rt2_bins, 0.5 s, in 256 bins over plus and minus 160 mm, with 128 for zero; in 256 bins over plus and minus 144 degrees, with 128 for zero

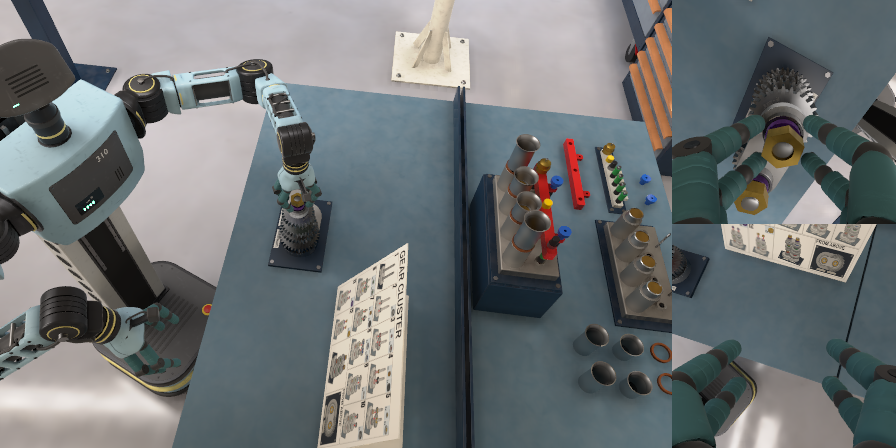R 502 -218 1165, 37 34 -86, 66 -75 -1, 70, tips 19 -43 130, 19 43 131, -19 43 131, -19 -42 131. L 497 253 1074, -1 0 -100, -66 -75 0, 31, tips 19 23 132, 19 -23 131, -19 -23 131, -19 24 131. Base. Camera 930 -373 2113, -25 49 -83, 87 50 3

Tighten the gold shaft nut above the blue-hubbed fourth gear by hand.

0 128 128 128 128 128 128 95 128 128 128 128 128 128 128 128 128 128 128 128 128 127 128 128 128 160 211 128 122 127 128 131 128 128 131 128 128 124 128 128 128 128
